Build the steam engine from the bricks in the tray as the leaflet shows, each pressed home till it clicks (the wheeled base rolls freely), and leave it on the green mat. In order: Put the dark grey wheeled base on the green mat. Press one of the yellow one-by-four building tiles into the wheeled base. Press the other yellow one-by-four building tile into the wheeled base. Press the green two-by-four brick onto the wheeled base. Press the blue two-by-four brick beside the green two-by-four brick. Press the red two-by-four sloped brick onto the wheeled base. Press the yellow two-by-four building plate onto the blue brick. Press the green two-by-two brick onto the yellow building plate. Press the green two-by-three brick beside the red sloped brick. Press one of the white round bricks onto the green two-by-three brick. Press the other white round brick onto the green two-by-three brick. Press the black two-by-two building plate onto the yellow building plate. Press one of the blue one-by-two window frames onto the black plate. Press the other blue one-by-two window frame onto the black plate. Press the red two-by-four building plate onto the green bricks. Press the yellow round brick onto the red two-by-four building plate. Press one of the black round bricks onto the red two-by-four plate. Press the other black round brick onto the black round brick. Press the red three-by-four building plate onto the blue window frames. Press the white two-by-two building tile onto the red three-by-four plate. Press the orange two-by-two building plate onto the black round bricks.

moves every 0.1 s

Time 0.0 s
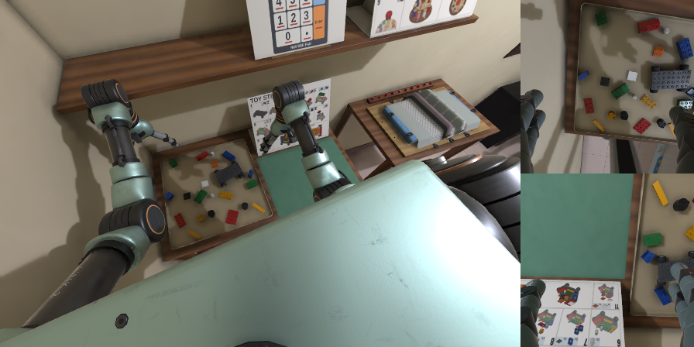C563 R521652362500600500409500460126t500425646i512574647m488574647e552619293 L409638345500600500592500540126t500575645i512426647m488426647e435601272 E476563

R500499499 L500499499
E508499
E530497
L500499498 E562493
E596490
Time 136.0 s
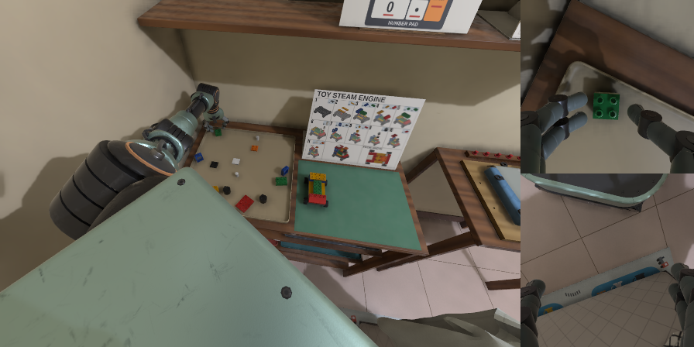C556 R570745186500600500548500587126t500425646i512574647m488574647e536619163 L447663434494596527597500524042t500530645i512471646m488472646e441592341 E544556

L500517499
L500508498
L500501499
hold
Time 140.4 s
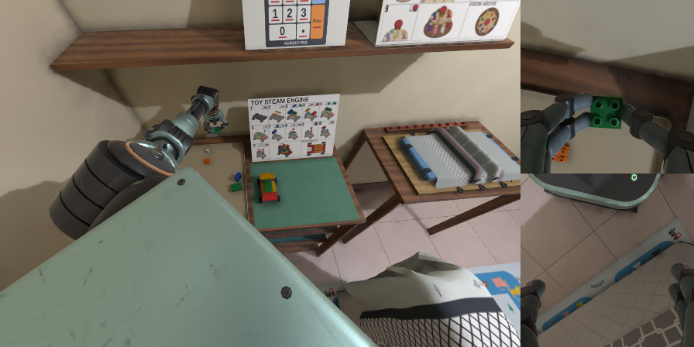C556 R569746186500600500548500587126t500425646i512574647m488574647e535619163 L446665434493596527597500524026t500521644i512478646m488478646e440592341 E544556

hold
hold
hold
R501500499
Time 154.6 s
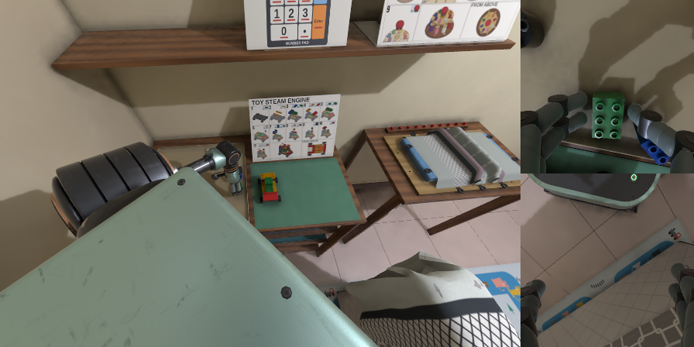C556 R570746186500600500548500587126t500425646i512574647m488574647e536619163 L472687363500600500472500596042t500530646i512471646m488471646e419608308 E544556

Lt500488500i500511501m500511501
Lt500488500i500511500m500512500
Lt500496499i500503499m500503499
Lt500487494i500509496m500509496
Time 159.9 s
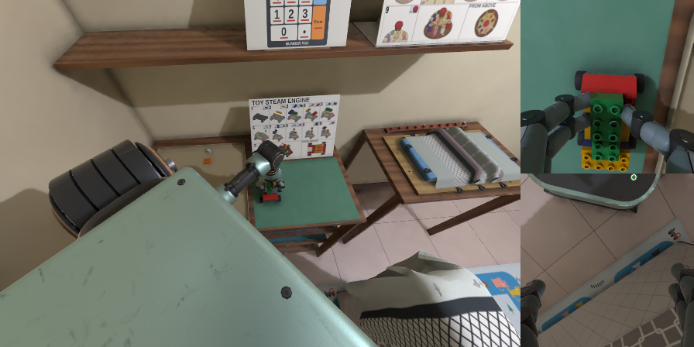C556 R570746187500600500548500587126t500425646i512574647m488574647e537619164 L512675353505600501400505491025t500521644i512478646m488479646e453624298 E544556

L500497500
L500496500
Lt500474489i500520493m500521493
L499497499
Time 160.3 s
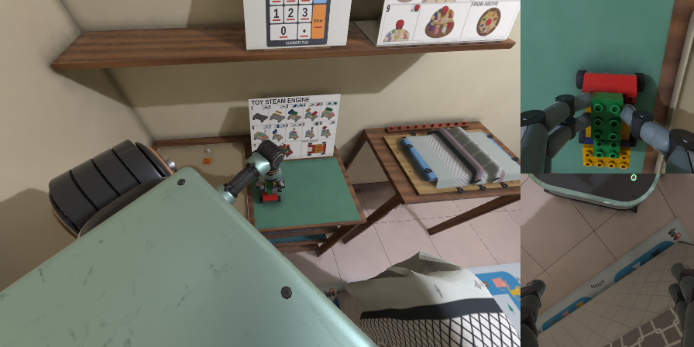C556 R569745186500600500548500587126t500425646i512574647m488574647e536619162 L512674352504600501400504491026t500521644i512478646m488479646e453624296 E544556

hold
hold
hold
hold
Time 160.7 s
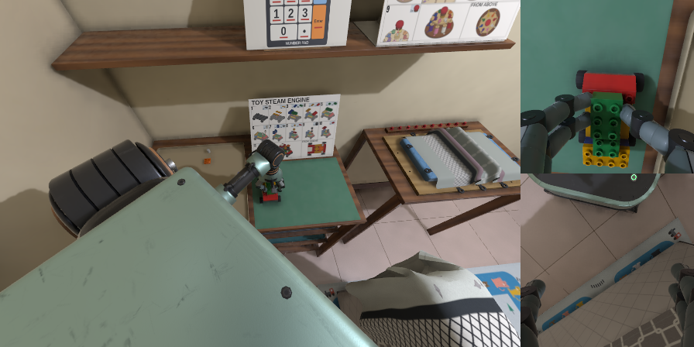C556 R570746186500600500548500587126t500425646i512574647m488574647e536619163 L512673352504600501400505491026t500520644i512478646m488478646e453624296 E544556

hold
L499500500
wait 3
L499499500500500499500
L499500499500500498500
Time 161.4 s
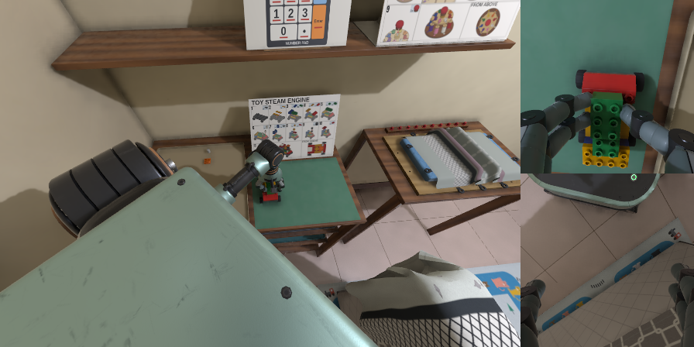C556 R570746186500600500548500587126t500425646i512574647m488574647e536619163 L511673353505600501401505491026t500520644i512478646m488478646e452624297 E544556

L499501499
L499503499
L500503500
L500504499
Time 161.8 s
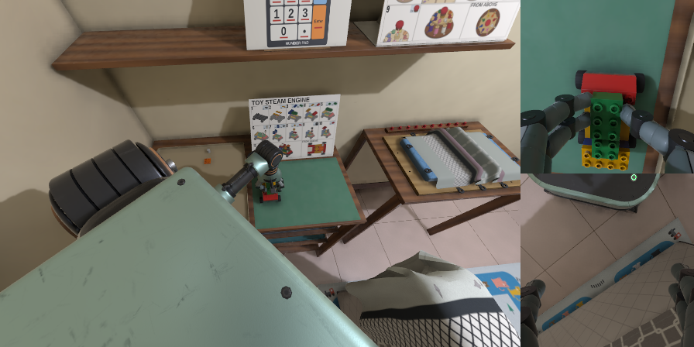C556 R570746186500600500548500587126t500425646i512574647m488574647e536619163 L511674353506600502401506491026t500520644i512478646m488478646e451624297 E544556

L500505499
L500506499
L500507500
L500508499
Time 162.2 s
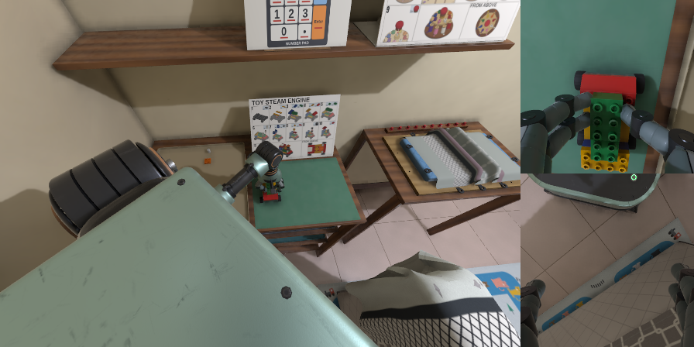C556 R570746186500600500548500587126t500425646i512574647m488574647e537619164 L512675353506600502401506491025t500520644i512478646m488478646e452624297 E544556

L500509499
L500510499
L500511500
L500513500
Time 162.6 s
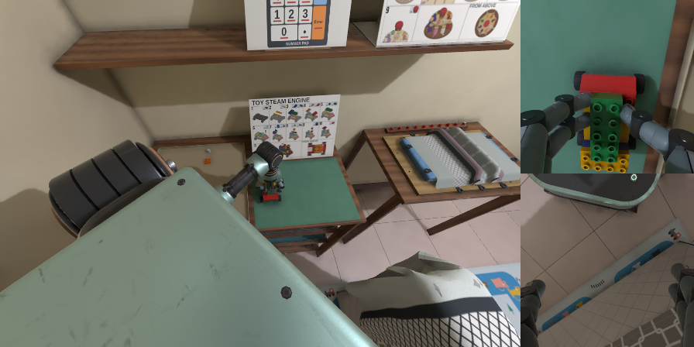C556 R570746187500600500548500587126t500425646i512574647m488574647e537619164 L512675354506600502401506491025t500520644i512478646m488478646e452624297 E544556

hold
hold
hold
L500506500499500500500t500481493i500516495m500516495
L499500500500500500500t500493498i500506499m500506499
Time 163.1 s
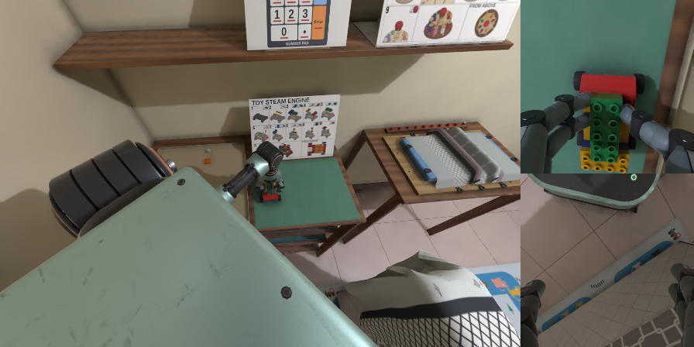C556 R570746187500600500548500587126t500425646i512574647m488574647e537619164 L512675353505600502401506492026t500520644i512478646m488478646e452624297 E544556

L499499500t500501500i500499500m500499500
Lt500502500i500498500m500498500
L499499499t500503500i500497500m500497500
Lt500503500i500497500m500497500
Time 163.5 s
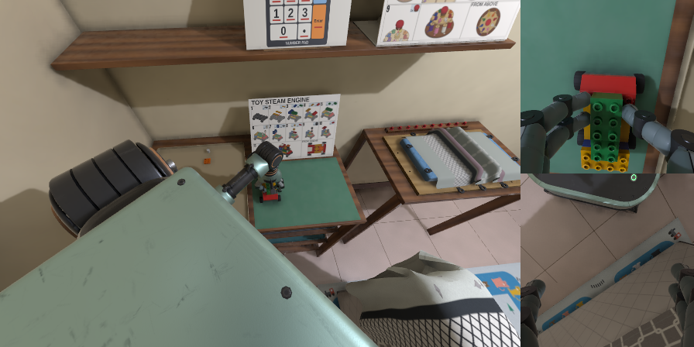C556 R570745186500600500548500587126t500425646i512574647m488574647e536619163 L511675352505600502401506492030t500523644i512476647m488476647e451624296 E544556

hold
L500498500t500502500m500498500
L500490500t500502501i500499500
L500483501499499502500t500503501
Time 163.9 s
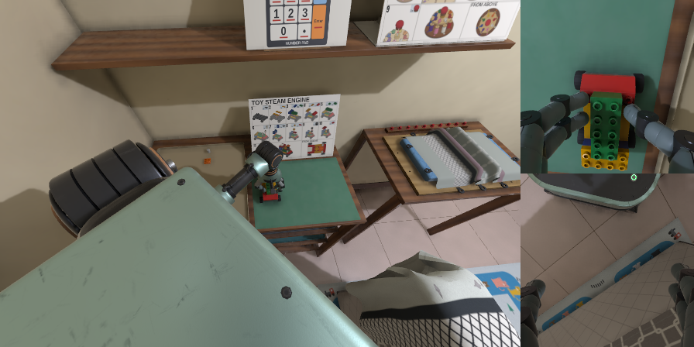C556 R570746186500600500548500587126t500425646i512574647m488574647e536619163 L511673353506600502401506491036t500526645i512473647m488473647e451624296 E544556

L499483504498499504500m500499500
L499489507498499505500
L499494506
hold
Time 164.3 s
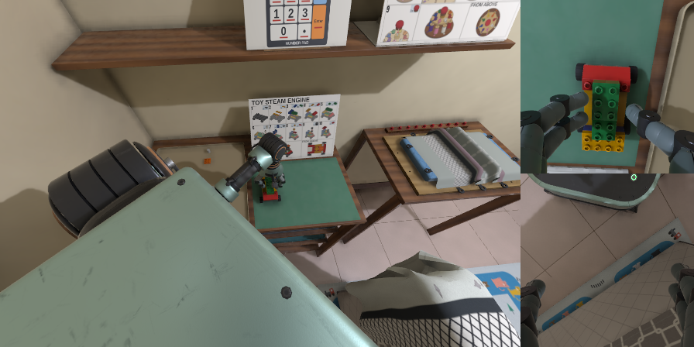C556 R570746186500600500548500587126t500425646i512574647m488574647e536619163 L511669355500600500400500490039t500528645i512473647m488472647e454624300 E544556

hold
hold
hold
L500499500t500496500i500505500m500505500
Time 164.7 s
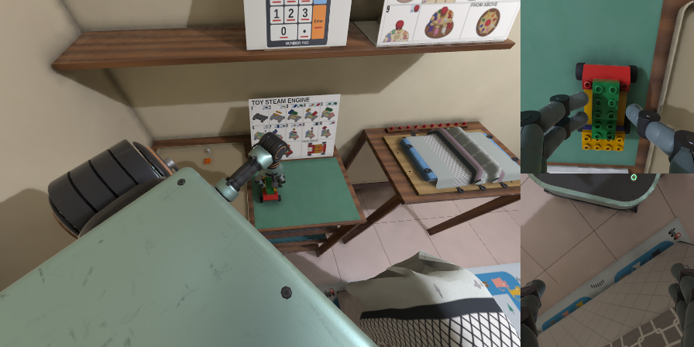C556 R570746186500600500548500587126t500425646i512574647m488574647e536619163 L511668355500600500400500490039t500528645i512473647m488472647e455624300 E544556

Lt500495500
Lt500495500i500506500m500505500
Lt500495500i500506500m500505500
Lt500495500i500506500m500505500
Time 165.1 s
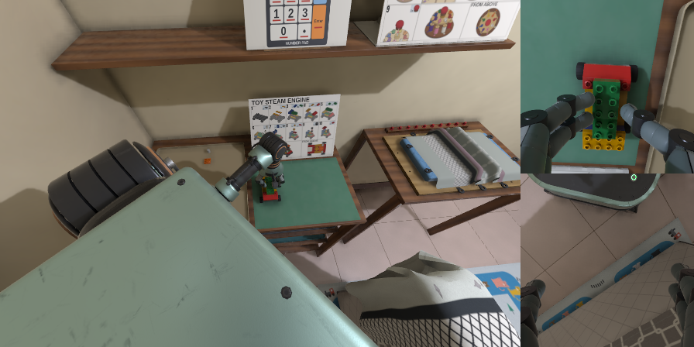C556 R570746186500600500548500587126t500425646i512574647m488574647e536619163 L511668355500600500400500490026t500522645i512480647m488479647e455624300 E544556

Lt500495500i500506500m500505500
Lt500495500i500506500m500505500
Lt500495500i500506500m500505500
Lt500495500i500506500m500505500
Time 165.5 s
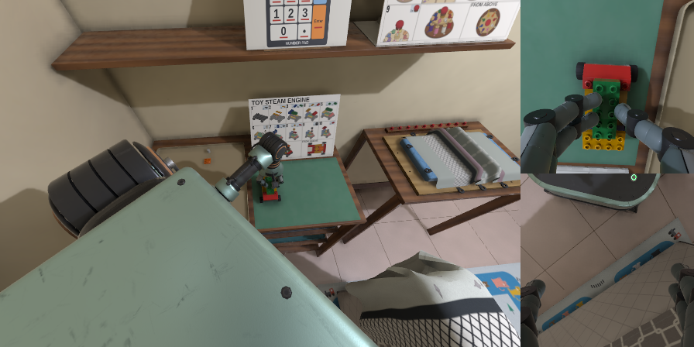C556 R570746186500600500548500587126t500425646i512574647m488574647e536619163 L511668355500600500400500490013t500516645i512487647m488485647e455624300 E544556

Lt500495500m500505500
Lt500499500i500501500m500501500
Lt500493498i500506498m500506498
L499500499t500498500i500501500m500503500
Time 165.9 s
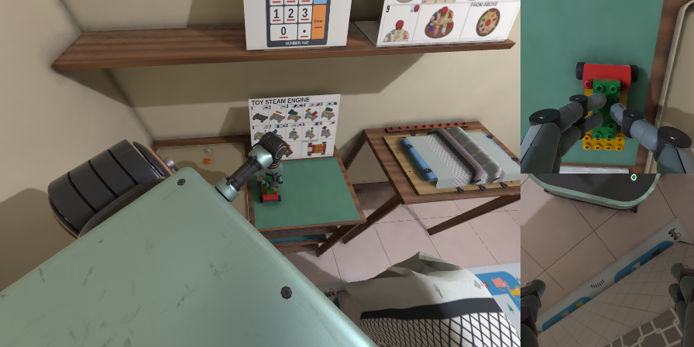C556 R570746186500600500548500587126t500425646i512574647m488574647e536619163 L511668355500600500400500490003t500510645i512492646m488489646e455624300 E544556

L499503499t500494498i500505498m500505498
L499506500t500501501i500498501m500500501
L500507500
L500506499m500499501
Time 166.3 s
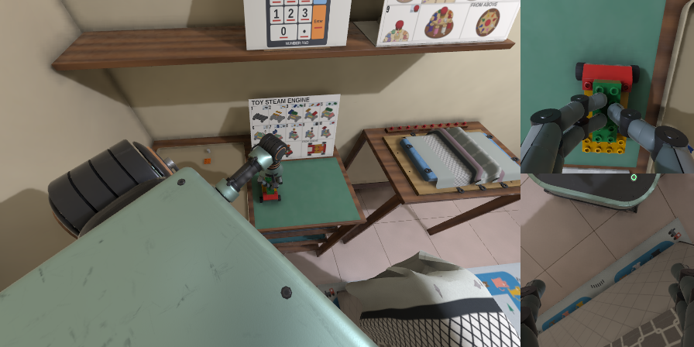C556 R570746186500600500548500587126t500425646i512574647m488574647e536619163 L511670355500600501400501490000t500509645i512491647m488492645e455624300 E544556

L499508498i500499500
L498510499t500502501m500497502
L498512500
L498513500
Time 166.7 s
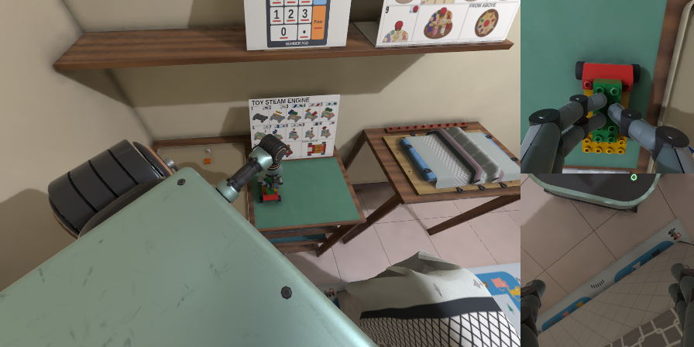C556 R570746187500600500548500587126t500425646i512574647m488574647e536619164 L511671356501600501400501490001t500510645i512491646m488492646e455624301 E544556

Li500499501m500497501
Lt500502502
L498508500t500503502
L498503500
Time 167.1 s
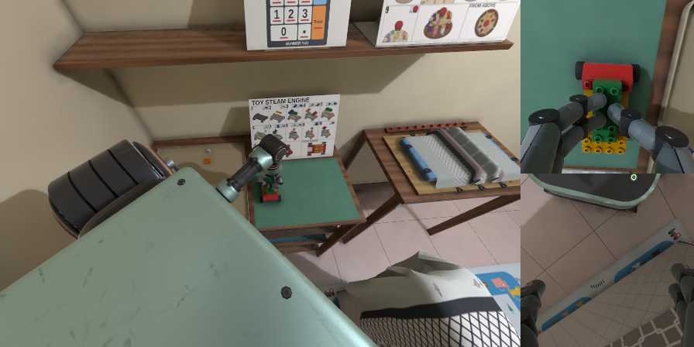C556 R570746187500600500548500587126t500425646i512574647m488574647e537619164 L511671356501600501400501490001t500509645i512491646m488491646e455624301 E544556

L498497500i500499501
L498492500t500504502m500497501
L499492500t500501501m500499501
L500495499t500499499m500501500
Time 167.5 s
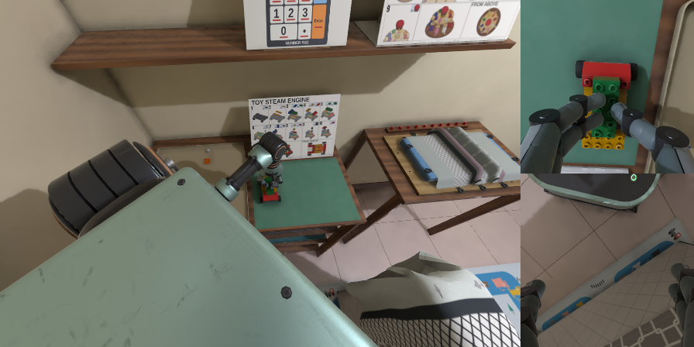C556 R570745186500600500548500587126t500425646i512574647m488574647e536619163 L511668355500600500400500490006t500512647i512490647m488489647e454623300 E544556

Lt500498499
hold
L499498500500499500500t500503500i500496500m500497500
L494491504500498500500t500511500i500489500m500490500
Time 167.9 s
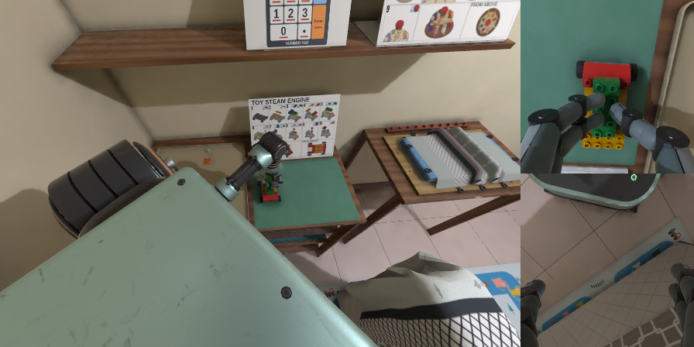C556 R570746186500600500548500587126t500425646i512574647m488574647e536619163 L511668355500600500401500489008t500513646i512488647m488488647e454623300 E544556

L487485510500496500500t500510500
L474485520501492500500
L463490530502489500500
L455495536502485500500
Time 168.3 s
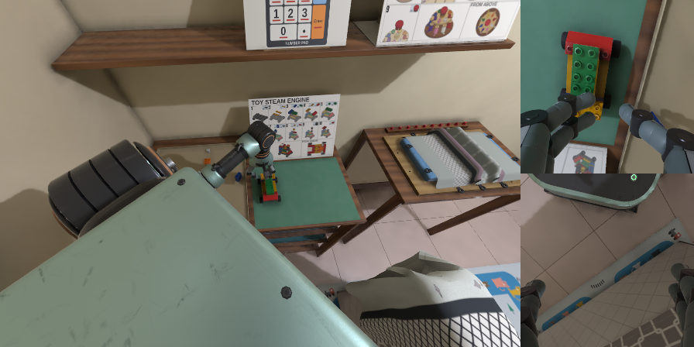C556 R569746186500600500548500587126t500425646i512574647m488574647e536619163 L499663365500600502403500478025t500521646i512479647m488480647e444619309 E544556

L453498537502483499500
L453499537502481499500
L455499536503481499500
L455499536503480499500
